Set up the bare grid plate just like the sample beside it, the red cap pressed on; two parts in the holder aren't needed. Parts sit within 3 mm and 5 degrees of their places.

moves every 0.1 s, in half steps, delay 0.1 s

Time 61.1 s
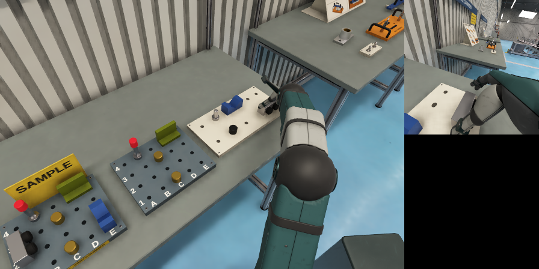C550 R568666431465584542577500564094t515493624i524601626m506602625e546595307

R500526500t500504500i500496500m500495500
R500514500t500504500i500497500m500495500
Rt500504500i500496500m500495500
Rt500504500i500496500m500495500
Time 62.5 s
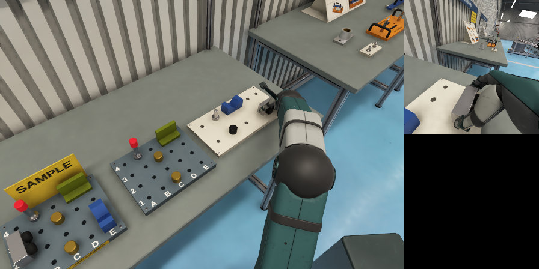C550 R568671431465584542577500564074t515504625i524593626m507593625e546596309

R500500500
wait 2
R500482500
R500460500
R500436500502500501500
R501420498
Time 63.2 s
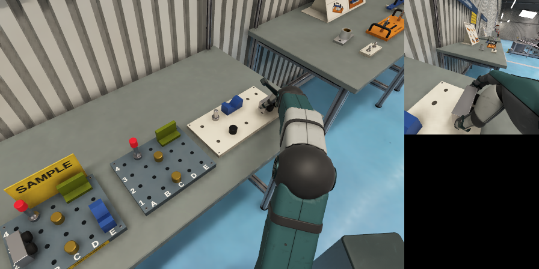C550 R567665432465583542577500564074t515504625i524593626m506593625e546595308

R501418498
R500426500500500500500
R500442500
R500456500t503527498m499486499
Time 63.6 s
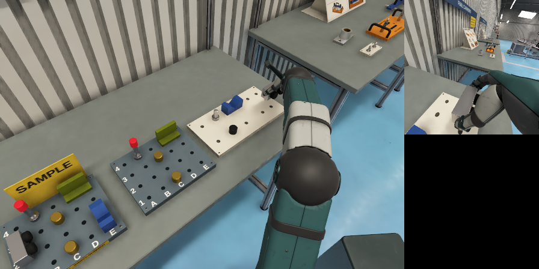C550 R568649432465583543577500564074t515504625i524593626m506593625e545592304

R500476500
R500490500
hold
hold
R498498499 B499500501
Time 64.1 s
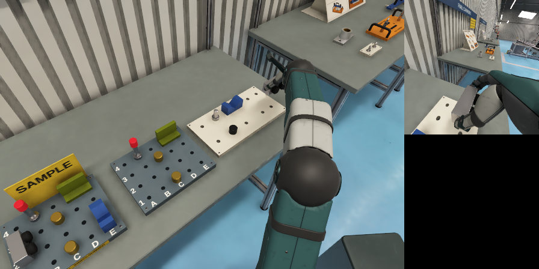C550 R568645432465583542577500564074t515504625i523593626m506593625e545592303

B496500506
B491500514
B486500520
B481500525
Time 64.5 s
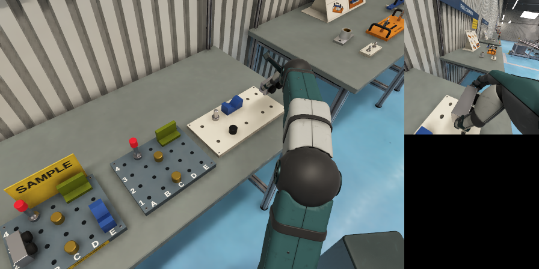C550 R564645432463583541575500566074t515504625i523593626m506593625e545592303

R498498499 B476500531
B471499537
B467499543
B463499548
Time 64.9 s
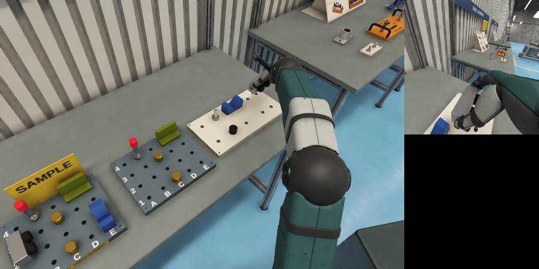C550 R553645434459583537567500574074t515504625i523593626m506593625e549592304

B460499554
R498498499 B457499561
B454498566
B451498572
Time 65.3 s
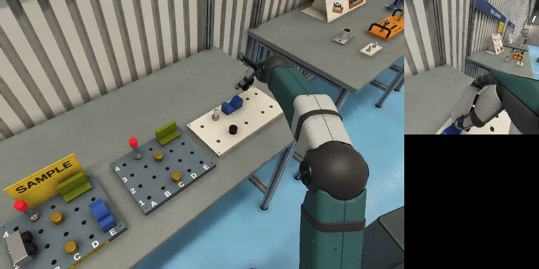C550 R538645435453583529553500585074t515504625i523593626m506593625e558591307

B450498575
B449497579
R498498499 B448497582
B446497582
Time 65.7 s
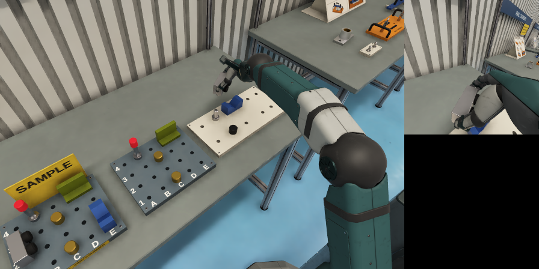C550 R518645432447583517532500595074t515504625i523593626m506593626e567591312

B446497583
B447496583
B448496582
B450497578
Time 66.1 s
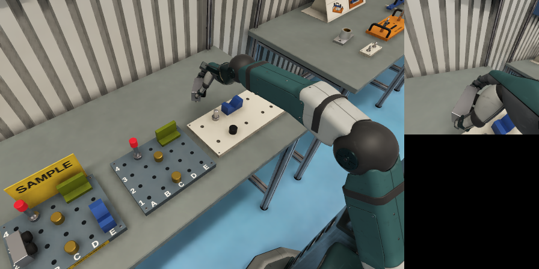C550 R498645424445583504507500600074t516504625i523593626m506593626e575591319

B452497575
B454497573
Rt501527498 B456497569
B459497563
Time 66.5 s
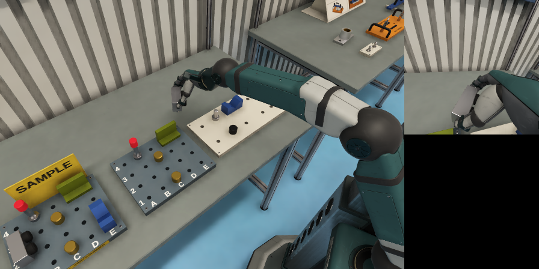C550 R481645412445583491484500599074t516504625i523593626m506593626e580591327

B463498557
R500498500 B467498550
B471498544
B475498537
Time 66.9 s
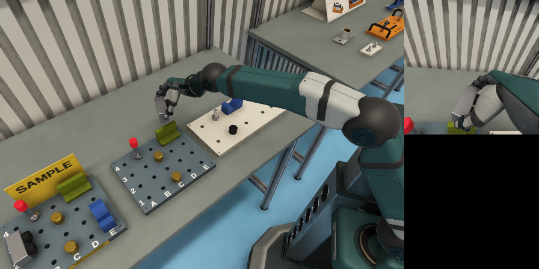C550 R471645400448583481466500594074t515504625i523593626m506593625e583592335

B480499529
R503498499 B485499522
B490499516
R502496501 B495499509
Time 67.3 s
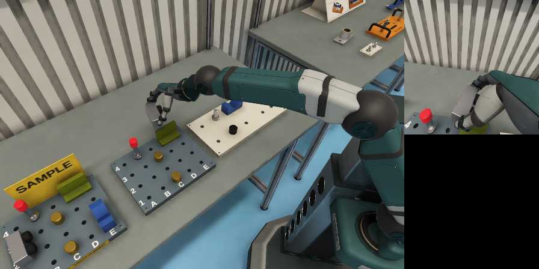C550 R466645394450583476458500591074t515504625i523593626m506593625e584591339

hold
hold
R500496496 B500500500
R491488473500496500500
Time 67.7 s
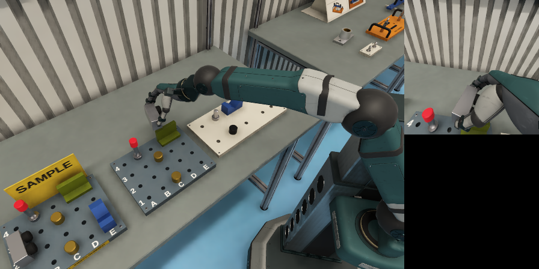C550 R466645393450583476457500590074t515504625i523593626m506593625e585591340

R484478444500490500500
R476474420501486498500
R472476407501484498500
R467486402501482498500
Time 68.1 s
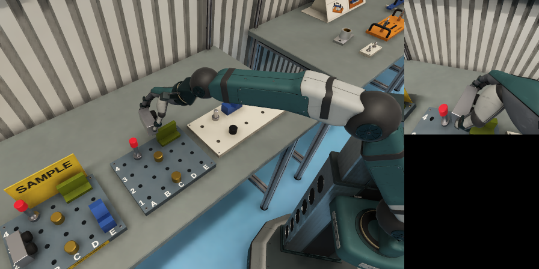C550 R463642383452584473451500587074t515504625i523593626m506593625e584590337

R468500400501482498500
R471520404500484500500
R473540414500486500500
R480564438500488500500
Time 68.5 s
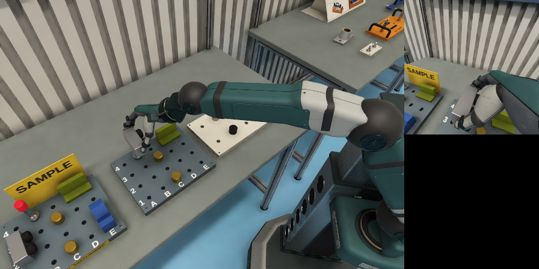C550 R456642362457584468440500580074t515504625i523593626m506593625e582590331

R490578463
R498574483
R500560496
R501542498
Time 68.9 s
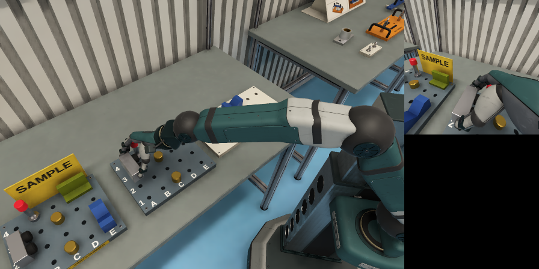C550 R453658353459584465436500577074t515504625i523593626m506593625e578593329

R501526498
R502510501
R502500501
hold
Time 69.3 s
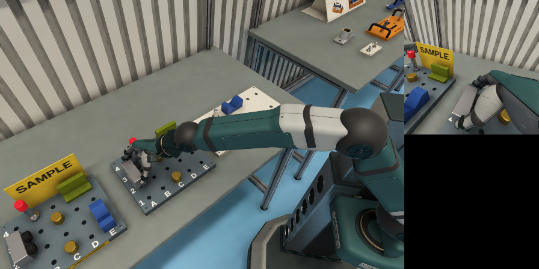C550 R453665353459584465436500577074t515504625i523593626m506593625e577594330

hold
R500500500
R502502501
R502506501
R502508501
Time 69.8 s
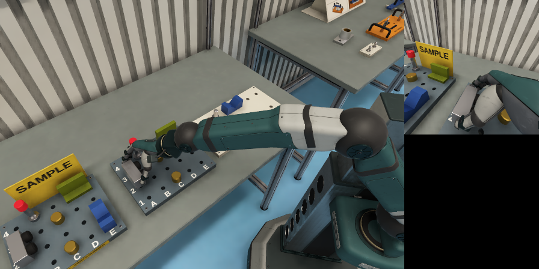C550 R453665353459584465436500577074t515504625i523593626m506593625e577594330

R500510500
R501508498
R500512500
R500510500
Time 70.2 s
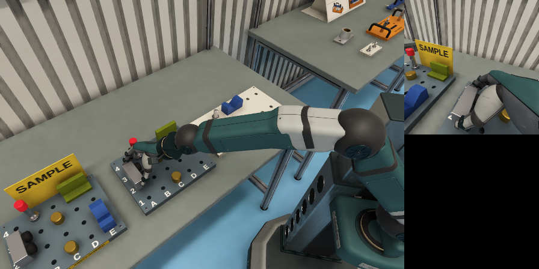C550 R453667353459584465436500577074t515504625i523593626m506593625e576595330

R502510501
R502506501
hold
R500500500
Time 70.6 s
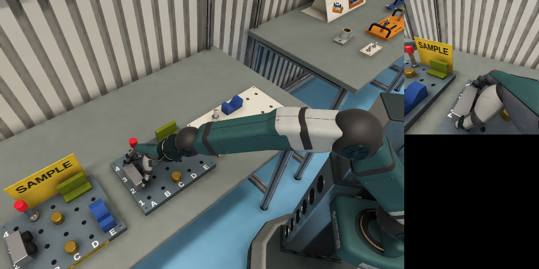C550 R453670353459584465436500577075t515503625i523593626m506593625e576595330

hold
Rt502525498m500487499
R500502500t501512500i500494501m500494500
R500500500t500499500i500501500m500501500
Rt500498500i500503500m500503500
R500498500t500496500i500504500m500504500
R500496500t500488499i500508500m500511500
R500494500t500488499i500505500m500509500
R501482498t500492499i500505499
R501462498
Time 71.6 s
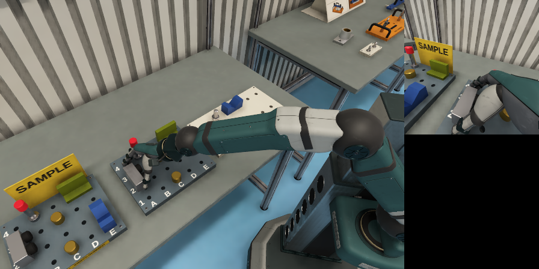C550 R453669353459584465436500577096t515492624i524602626m506603626e576595330

R500442500
R500428500
R500424500
R500430500
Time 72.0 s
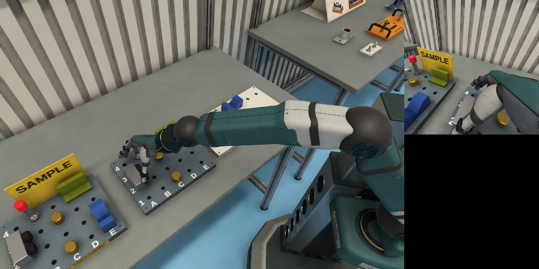C550 R453657353459584465436500577096t515489624i524604625m506604626e579593329

R500442500
R500456500
R500472500
hold
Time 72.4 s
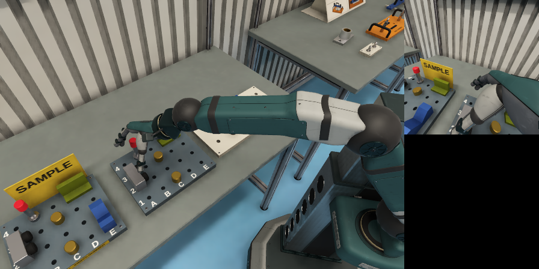C550 R453645353459584465436500577096t515489624i524604625m506604626e581591329

hold
R499500497
hold
hold
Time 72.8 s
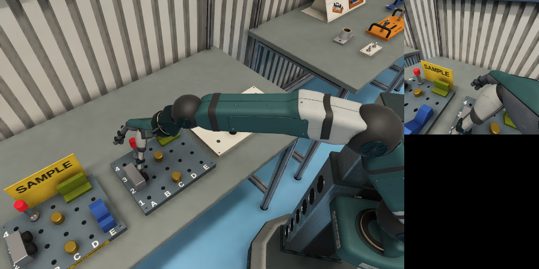C550 R453643353459584465436500577096t515489624i524604625m506604626e581591329

hold
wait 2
B503500496
B508500489
B514500481
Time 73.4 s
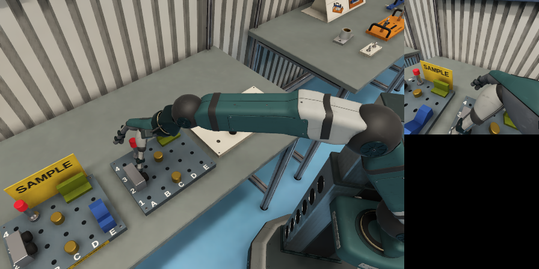C550 R453643354458584466437500578096t515489624i524604625m506604626e581591328

B520500474
R500500500 B525499467
R500500500 B529499460
B534499455
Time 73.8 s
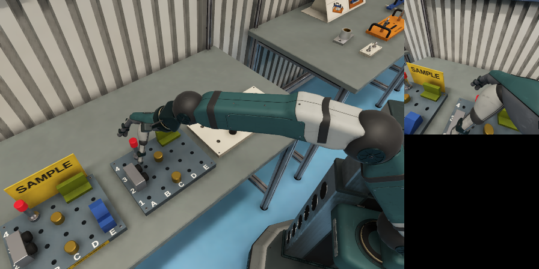C550 R454643361455584470444500583096t515489624i524604625m506604626e579591325

R500500500 B539498449
R500500500 B543498442
B547497437
B550497432
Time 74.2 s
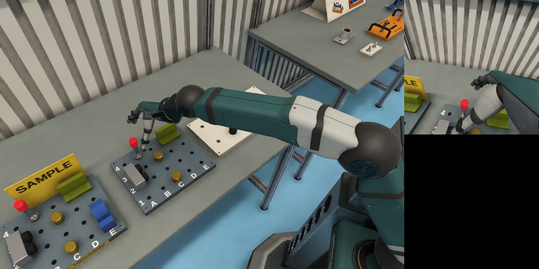C550 R457643373451584477458500591096t515489624i524604625m506604626e574591317

R500500500 B553496428
R500500500 B555496425
B558496423
B560496420
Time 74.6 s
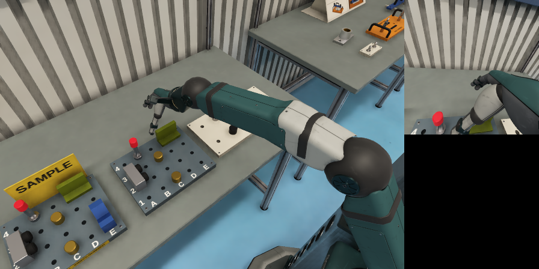C550 R464643389447584489480500598096t515489624i524604625m506604626e567591308

B560495418
B560495417
B561495418
B561495419
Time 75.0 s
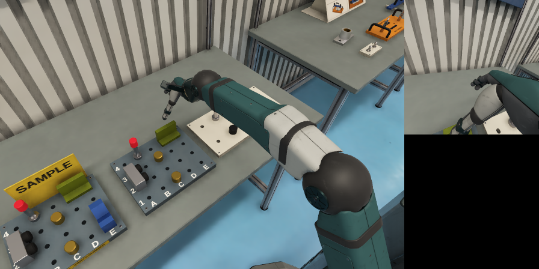C550 R476643404446584503505500600096t515489624i524604625m506604626e555591301

B560495419
B558495422
B556495425
B554496428
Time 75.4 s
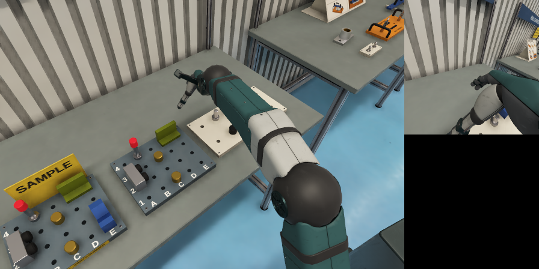C550 R491643415448584516530500596096t515489624i524604625m506604626e542591296

B551496433
B548496436
B544497441
R500500500 B540497448
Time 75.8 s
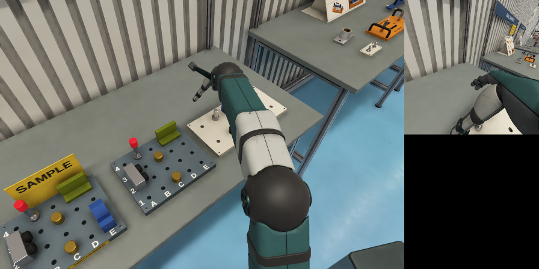C550 R506643422453584526549500587096t515489624i524604625m506604626e530591294

B536497453
B531498460
R500500500 B526498469
R500500500 B521499476
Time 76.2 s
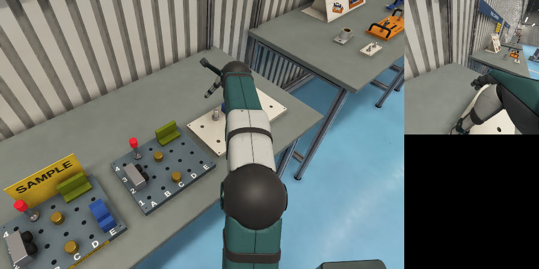C550 R517643425457584533561500579096t515489624i524604625m506604626e522591295

B515499483
R498500499 B510499489
B505499493
hold
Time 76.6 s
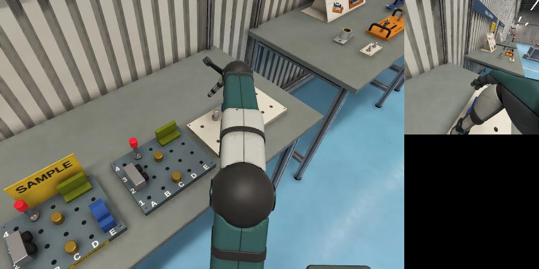C550 R519643425459584535565500576096t515489624i524604625m506604626e518591295

hold
hold
hold
hold
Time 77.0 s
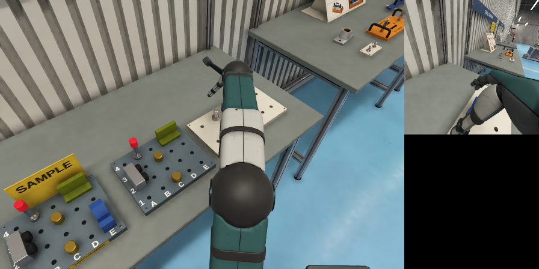C550 R519643425459584535565500576096t515489624i524604625m506604626e517591295

hold
hold
hold
R519518507504508505500
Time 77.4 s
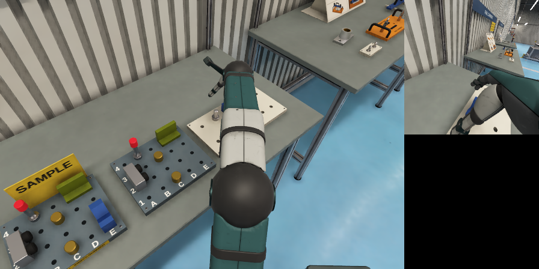C550 R520643425459584535565500576096t515489624i524604625m506604626e518591295

R536540517509514509500
R547558522512518511500
R548566520514518512500
R541562517512516511500
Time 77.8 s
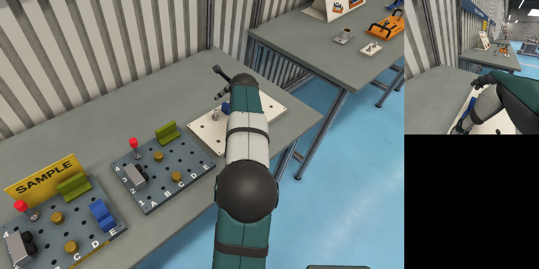C550 R528652429458579545573500569096t515489624i524604625m506605626e520593298

R532554512507512508500
R520542508
R512530504502502501500
R504516500
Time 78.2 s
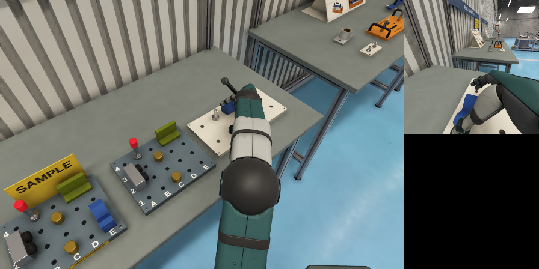C550 R533663432457574551577500564096t515489624i524604625m506605626e522597302

hold
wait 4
R502498501
hold
hold
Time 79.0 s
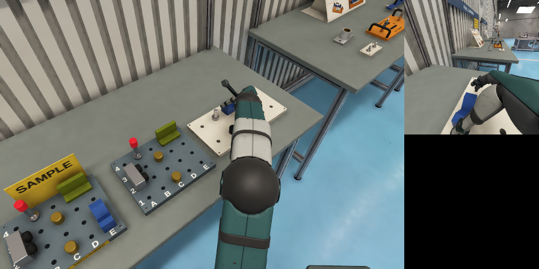C550 R534664432457574552577500563096t515489624i524604625m506605626e522597303

hold
R500518500t500504501i500493501m501496500
R498534499
R498536499t500507501i500494501m500496500
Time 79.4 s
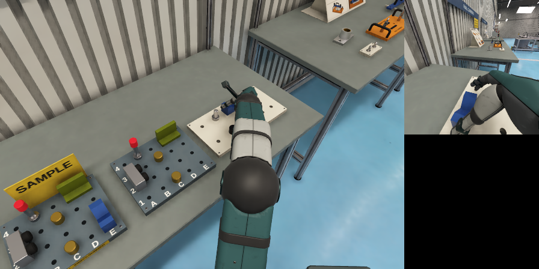C550 R534667432457574552577500563095t515491624i523600625m506603626e522598303

R498528499t500505500i500496500m500496500
R500514500t500504500m500496500
Rt500503500i500497500m500496500
R500500500t500504500i500497500m500495500
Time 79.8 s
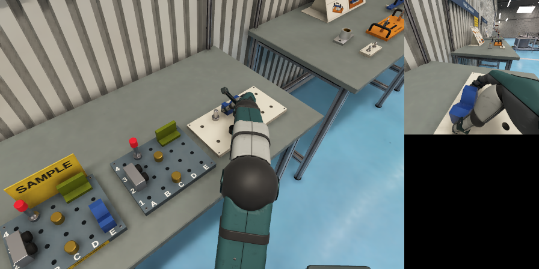C550 R533672432457574552577500563083t515498625i523594626m507598625e523599305

Rt500504500i500497500m500495500
Rt500504500i500501500m500495500
Rt500499500m500495500
Rt500504500i500498500m500498500
Rt500515501i500492501m500493500
Rt501526499i500487500m500489499
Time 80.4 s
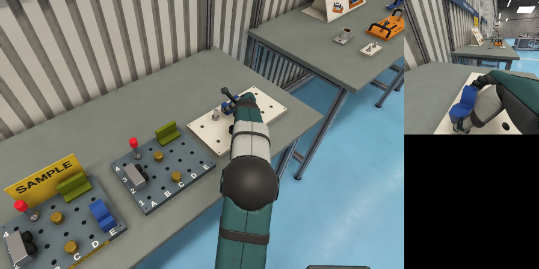C550 R533672432457574552577500563079t515500625i523594626m506592626e523600305

Rt501528499i499487501m500487499
Rt501528498i499487500m500486498
Ri499486500
R500496500
R500484500
R500468500
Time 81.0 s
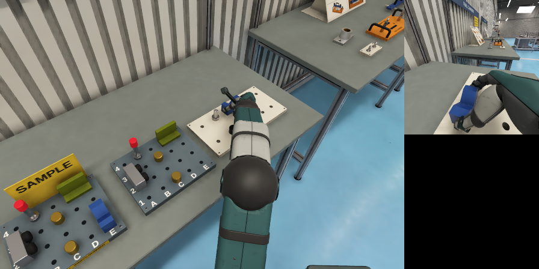C550 R533672432457574552577500563074t515503625i524592626m507592625e523599305

R501448498
R501436498
R501434498
R500440500
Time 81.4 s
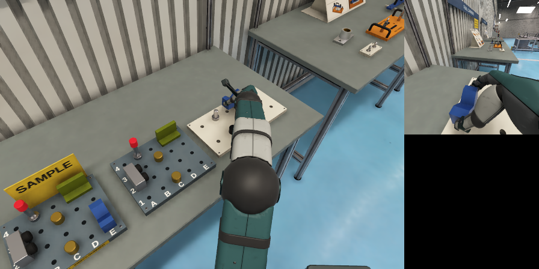C550 R533662432457574552577500563074t514502625i524591626m507592625e522597302

R500452500
R500464500t503528498i499487500
R500480500
hold
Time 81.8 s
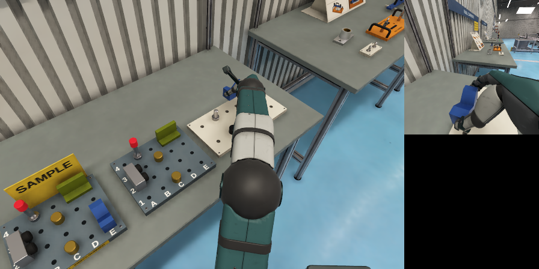C550 R534651432457574552577500563074t514502625i523591626m507592625e522595300

hold
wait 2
B500500501
B498500503
B493500507
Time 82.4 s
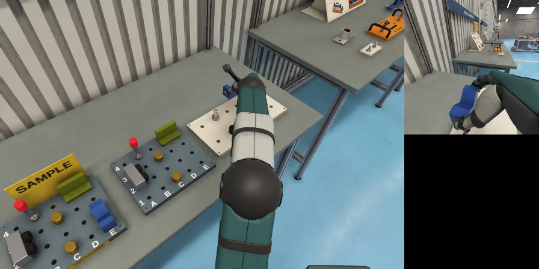C550 R533651432457574552577500563074t515503625i523592626m507592625e522595300

R501498498 B487500511
B481500512
B476500515
B471500518
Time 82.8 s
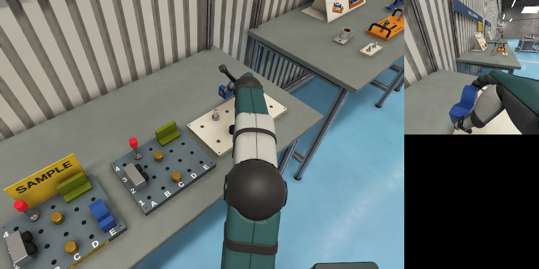C550 R529651432455574549574500567074t515503625i523592625m507592625e524594299

B466500522
R498498499 B461500527
B456500532
B452500538
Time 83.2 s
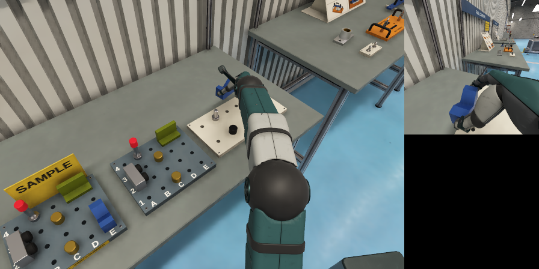C550 R526651432450574545567500574074t515503625i523592625m507592625e534594299

B448499544
R498498499 B444499549
B441499552
B438498556
